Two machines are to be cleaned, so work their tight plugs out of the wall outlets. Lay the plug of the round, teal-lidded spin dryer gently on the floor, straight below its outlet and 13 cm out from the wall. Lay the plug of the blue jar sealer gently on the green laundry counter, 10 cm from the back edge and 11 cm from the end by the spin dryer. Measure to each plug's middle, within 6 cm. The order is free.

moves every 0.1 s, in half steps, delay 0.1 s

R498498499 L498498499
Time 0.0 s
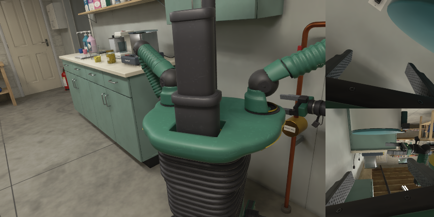C522 R630619522435507575427520435110e659540451 L547620601580507560442534574110e469543576

B499504498
B497514494
B494527488
B491539483
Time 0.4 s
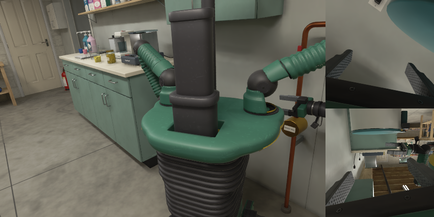C522 R628620521436506576426520436110e657540451 L546620601580507559442534574110e468543577

B489549478
B488556475
B488559473
B488559473
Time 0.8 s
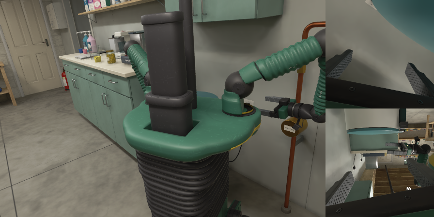C522 R607619522441507581422520441110e635539450 L531620607584507554448534578110e453543587

B488556474
B489550477
R502498497 B491541481
B493529487
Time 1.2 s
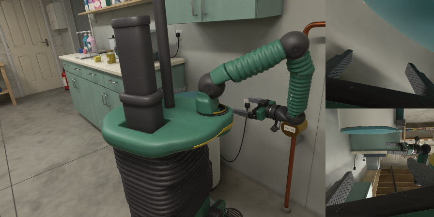C522 R587619524447507585418520447110e608540450 L518620615588507547454535582110e439543601

B496517493
hold
hold
hold
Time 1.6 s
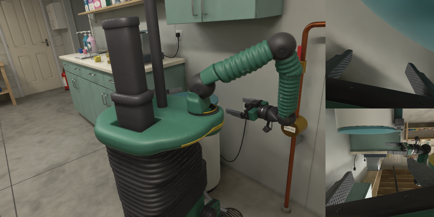C522 R582619525449507586417520449110e599540450 L514620617589507545455534583110e434543606

hold
hold
hold
hold
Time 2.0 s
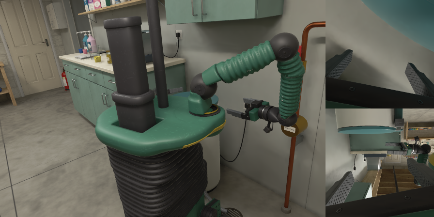C522 R582619524449507586417520449110e599540450 L515620617589507545455534583110e434543606

hold
R501502506494500501497 L494494501503502502500
R502508514486500505493 L488490503508504506500
R508516526475500506500 L478484508513506513500
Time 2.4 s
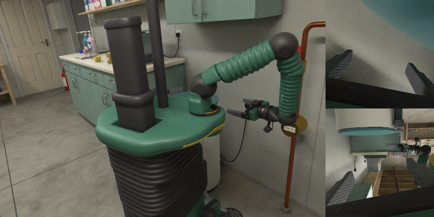C522 R583620525449509585417518448103e599539451 L514620617589507545456532583110e434542605

R512522537465500509496 L469480511518508519500
R514530547454500510500 L460472512526510525500
R518536555447504509496 L455466513529512531500
R520538559444508507500 L450462512533512533500
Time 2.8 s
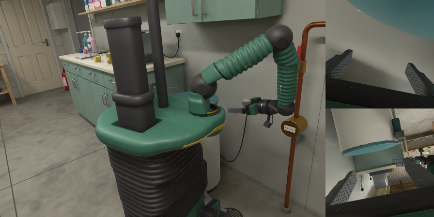C522 R585626534447529580416497446095e600534461 L507615619590515541457512590110e435530598

R523540558444512504496 L447460512533512533500
R526540561445514503500 L446460514533512533500
R529538563444518500496 L448462515533514536500
R530538566446524494500 L449462516533514536500
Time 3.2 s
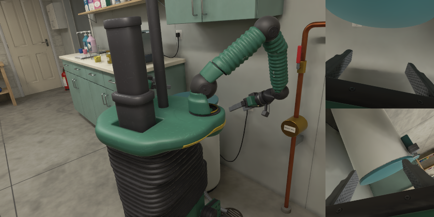C522 R591635547451556567413474459087e597526479 L496608622588528538467481592110e439514583

R531538567449528491495 L448462518534514534500
R533536569454532487500 L445462518533514533500
R538534572458536482496 L445462518533514533500
R538532575463540479500 L445462518533512533500
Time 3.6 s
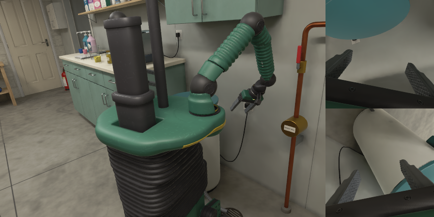C522 R597643562468580551406469488078e590522498 L485600626583541537485453587110e444504568

R537530579468542475495 L447462517534512534500
R540528582475544473500 L445462518534514534500
R541526585482548471495 L447460517533514533500
R541524588492548468500 L445460518531514535500
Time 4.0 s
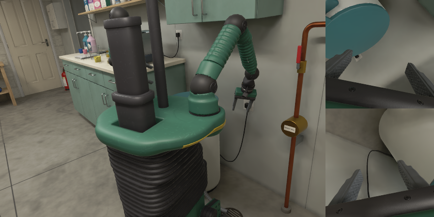C522 R606650579495592538404485523068e579523517 L474593630575552541507432573110e448500557

R540520589499548466496 L445460518533514536500
R537516589509548466500 L445460518534514534500
R533512591516546467496 L445460518533512533500
R531508587525544468500 L447460517533512533500
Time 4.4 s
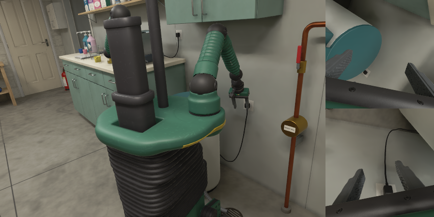C522 R613654598528589535416504555060e563530537 L462585634565559548533422553110e452498549

R527506586531540471500 L449460516531512532500
R524504574531534476500e490556533 L458464515526510528500
R521502562529526479500e498552526 L466470511523508523500
R514502544524518486500 L475478506516506515500
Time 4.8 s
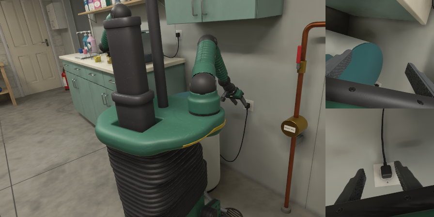C522 R618655616553574541435504576060e554542547 L452578638556562555553422533110e454498544

R508500526516512492500 L483484502510504510500
R507500511508506496500
R502498504 L498494499
L501496498502500501500
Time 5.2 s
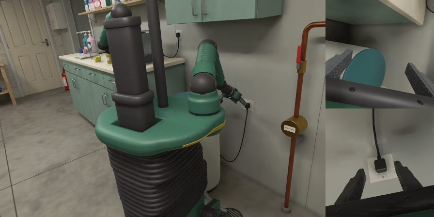C522 R620656621560567543441500581060e554548550 L449576639553562558559424527110e454497543

R500498497
hold
R506500499500500500496
R512504504
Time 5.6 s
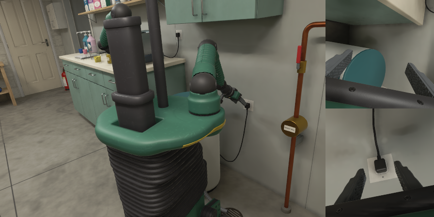C522 R620656621560567544441500581060e554548550 L449575639553562558560424526110e454497543

R525512514501500498495
R538518522
R545524527
R546526528
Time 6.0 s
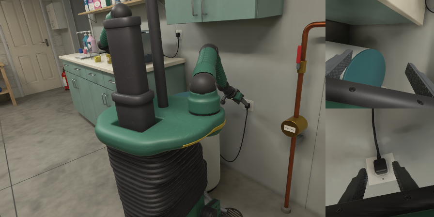C522 R626660625560567544441500581053e556554551 L449575639553562558560424526110e454497543

R540524526
R531518522
R522514514
R514508508
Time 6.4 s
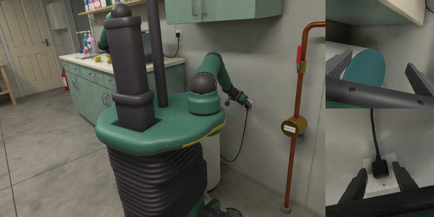C522 R633665631560567543441500581053e560565552 L449575639553562558560424526110e454497543

R508502503500498500460
R502498501500498500460
R501498498500500500460
R502498497500500500468
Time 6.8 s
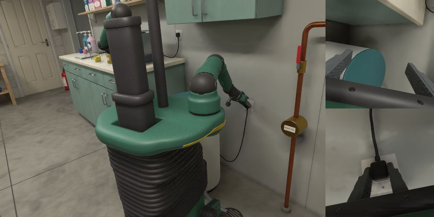C522 R634666632560567544441501580032e563568552 L449575639553562558560424526110e454497543

hold
hold
R500498497
R496498495
R493498492e482496504
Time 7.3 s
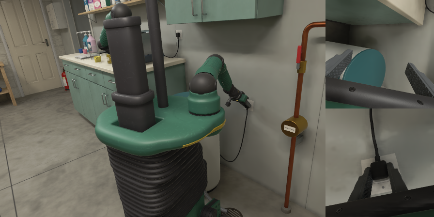C522 R634666632560567544441501580031e563568552 L449575639553562558560424526110e454497543

R487498487e474494508
R479498481e471488508 L498496496
R470498474e469480507
R460498467499500502500e474472505
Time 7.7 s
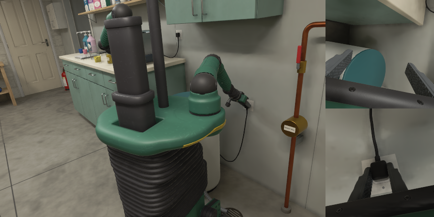C522 R633666631560566544440500580031e559568553 L449576639553562558560424526110e454497543

R460502464497498498500e484472501
R470512467493488492500e505476494
R479526471487476487500e531492489
R488538476484466482500e551508484
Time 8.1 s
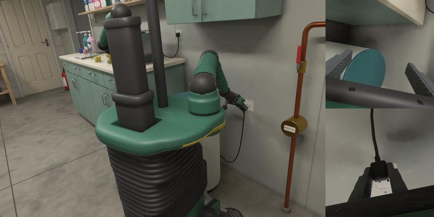C522 R626668624560566545436506576031e556562553 L449576639553562558560424526110e454497543

R496544479480458477500e551526486
R499548482478452476500e539532489
R500550480477452474500
R502552478477452474500
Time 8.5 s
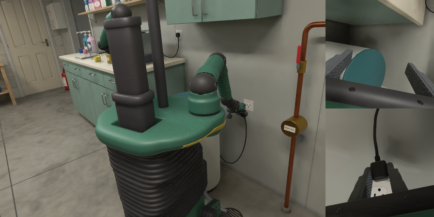C522 R625678620556564553419528551031e565566551 L449575639553562558560424526110e454497543

R502552478477452474500
R502552478477452474500
R499550479477452474500
R494550482477452474500
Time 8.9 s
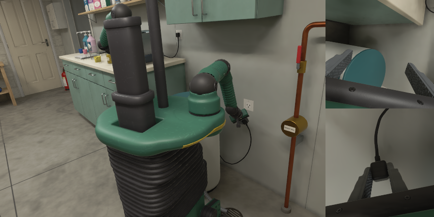C522 R625690616548563560415550515031e570575549 L449575639553562558560424526110e454498543

R487552487478454473500e493550499
R483552492478454473500e483552502
R478552496475454473500
R474552498475454473500
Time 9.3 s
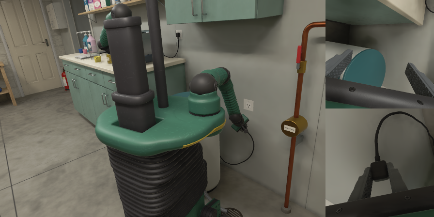C522 R622702614539565565428565477031e570585549 L449575639553562558560424526110e454498543

R474552498475454473500
R474552498477452474500
R475552496477452474500
R474552495477454474500
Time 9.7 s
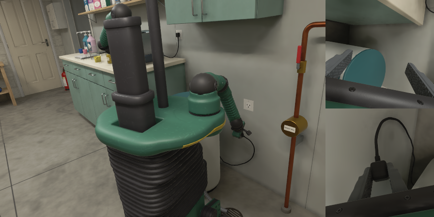C522 R617714614530570564455570444031e567596548 L449576639553562558560424526110e454497543

R475548496478458476500
R480540497483464479500e484544488
R485526496487474485500
R491514498492484491500
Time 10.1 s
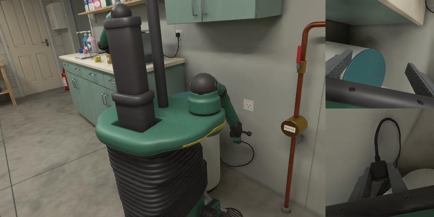C522 R612724613523575562485565426031e564606545 L449575639553562558560424526110e454497543

hold
hold
R500496497
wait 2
R500500500 L500500497
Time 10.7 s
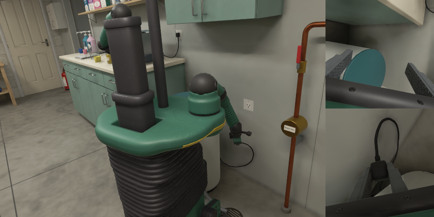C522 R612725613523576561490564424031e564608544 L449576639553562558560424526110e454497543

R500506500e497512500 L500506497e500510503
R500516497e497520500 L500516497e499520502
R500522497e499526502 L500522497e500528500
R501528498e500532500 L502528497e500534500
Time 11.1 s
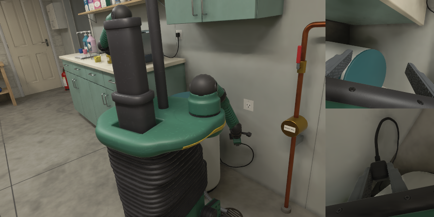C522 R612728613523576561490564424031e563610544 L449578639553562558560424526110e454499543

R500536500e500540500 L500536497e499540502
R500544500e500548497 L501542498e498544503
R500548497e502554494 L501548498e498544506
R500548497e503554492 L500548497e498542506
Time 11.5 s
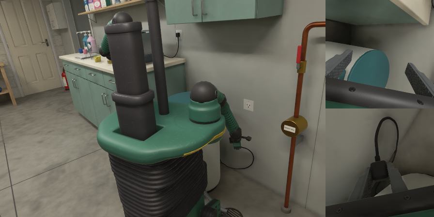C522 R611736613523576561490564424031e563618544 L449586639553562558560424526110e454507543

R500542500e501548496 L500542497e498542503
R501538498e500542500 L500538497e500542500
R501536498e499540502 L501536496e500544500
R500538500e500542500 L500538497e500542500
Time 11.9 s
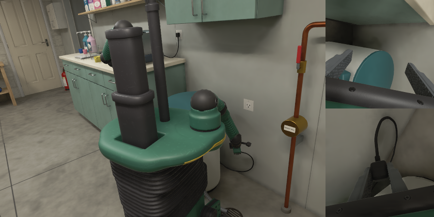C522 R612746613523576561490564424031e564629543 L449596639553562558560424526110e454516544

R500540500e501544498 L501540498e499542502
R501538498e500542500 L500538497e499542502
R500538497e500542500 L500538497e499542502
R498538499e500542500 L500538497e499542502
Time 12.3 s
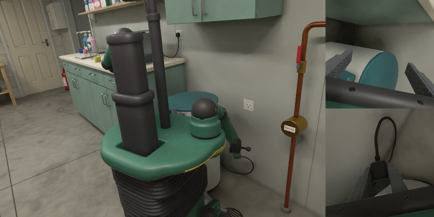C522 R612755613523576561490564424031e564638543 L449605639553562558560424526110e454525544

R500538500e500542500 L501538498e500542500
R500536500e499540502 L501536498e500542500
R500536500e499540502 L500534497e500542500
R500540500e501544498 L500538497e499542502
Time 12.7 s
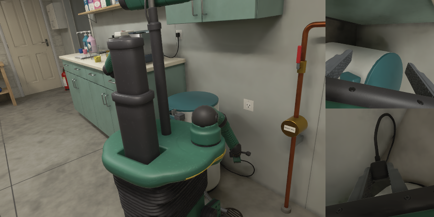C522 R612764613523576561490564424031e564646543 L449614639553562558560424526110e454534544

R501540498e501544498 L500540497e499542502
R500538497e500542500 L501540498e500542503
R498536499e500540500 L500536497e502542501
R500536500e502540501 L500536497e500542500
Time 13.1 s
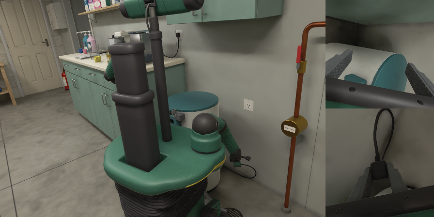C522 R612772613523576561490564424031e564655543 L449623639553562558560424526110e454543544

R500540500e501544498 L501538498e499542502
R498540499e501542498 L501538498e499542502
R498536499e500540500 L500536497e500542500
R500536500e500540500 L501538496e500542500
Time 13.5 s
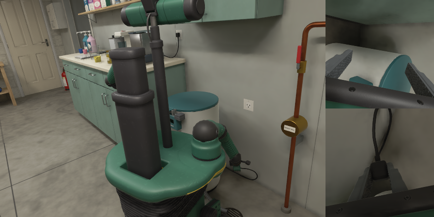C522 R612781613523576561490564424031e564664543 L449631639553562558560424526110e454552544

R500540500e501544498 L500540497e499542502
R501542498e502544497 L501540498e499542502
R500540497e501542498 L501538498e499542502
R498538499e502540501 L500536497e500542500
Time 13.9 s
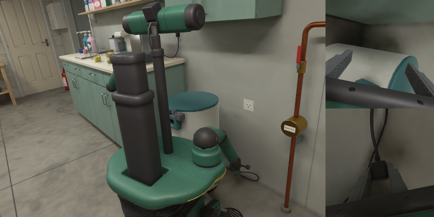C522 R612790613523576561491564424031e564673543 L449640639553562558560424526110e454560544

R500538500e502542501 L500538497e499542502
R500538500e501542498 L501538498e499542502
R498538499e500540500 L501536498e499542502
R498536499e502540501 L500536497e500542500
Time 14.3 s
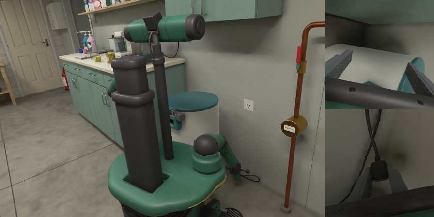C522 R612799613523576561491564424031e563682543 L449649639553562558560424526110e454569544

R500536500e502540501 L500536497e500542500
R500536500e502538501 L501536498e500542500
R500534500e500534503 L500532500e501542498
R498526499e499526507 L498526499e502540497
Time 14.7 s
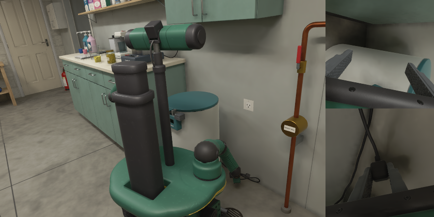C522 R612807613523576561491564424031e563690543 L449657639553562558560424526110e454578544

R500518500e499520504 L500518497e501528498
R500510500e502514501 L500510497e500516500
Re502506497 L501502498
hold
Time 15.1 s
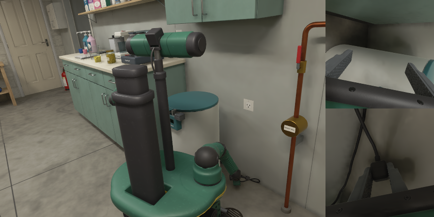C522 R612812613523576561491564424031e563694544 L449662639553562558560424526110e454584543

hold
hold
hold
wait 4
Re516496495
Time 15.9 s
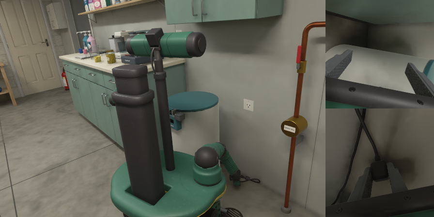C522 R612812613523576561491564424031e563695544 L449662639553562558560424526110e454584543

Re532490492
Re540490488
Re539492485
Re535494484
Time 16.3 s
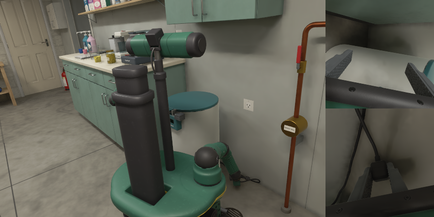C522 R612812613523576561491564424031e568693543 L449662639553562558560424526110e454584543

R498500499
R498502499
R498504499
R498506499
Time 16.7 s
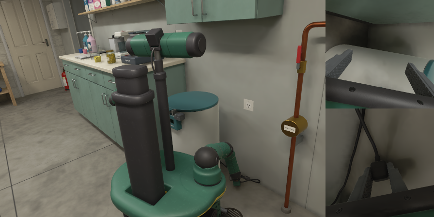C522 R612812613523576561491564424031e572693541 L449662639553562558560424526110e454584543

R500506500
R500504500
R500504500
R498504499
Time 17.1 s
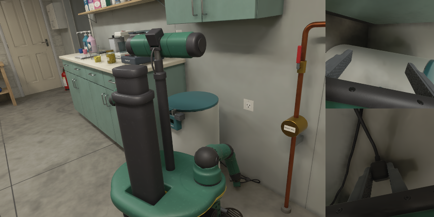C522 R612814613523576561491564424031e572695540 L449662639553562558560424526110e454584543

R498504499
R498508499
R498498499
hold
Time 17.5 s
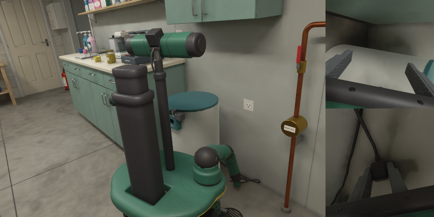C522 R612814614523575561491565424031e572696539 L449662639553562558560424526110e454584543

hold
R498498499500500500500
hold
hold
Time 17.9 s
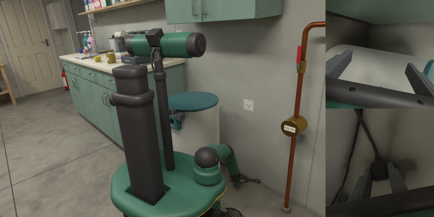C522 R612814613523576561491564424031e571696540 L449662639553562558560424526110e454584543

R498498499499500502510
R498498499499500502507
hold
hold
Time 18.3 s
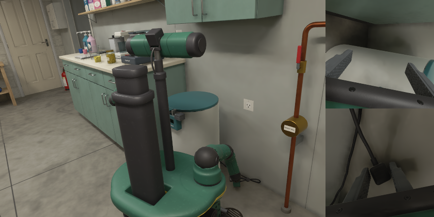C522 R612815613523576561490564424039e572696540 L449662639553562558560424526110e454584543

R498496499500500500512
R498492499
R498486499500500500523
R500482497
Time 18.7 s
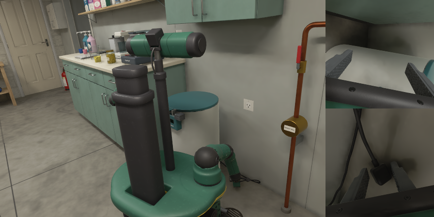C522 R611814613523576561491564424051e571695540 L449662639553562558560424526110e454584543

R498484493
R496482492
R494476485
R491466475
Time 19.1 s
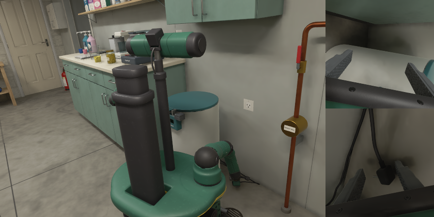C522 R611811612523576561490564424063e572690542 L449662639553562558560424526110e454584543

R489454466
R486440456
R485428448
R485418441e496410515
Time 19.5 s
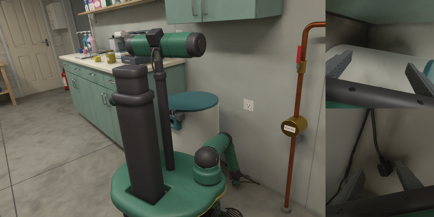C522 R609802605523576561490564424063e571677547 L449662639553562558560424526110e454584543

R485412435
R483410434
R485412435
R485416438e500418487
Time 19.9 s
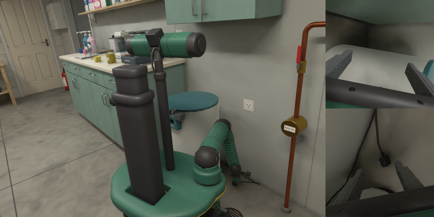C522 R606784591523576561491564424063e571657548 L449662639553562558560424526110e454584543

R486428449e497434488
R490448464e499454489
R496470479e502474491
Re501490496
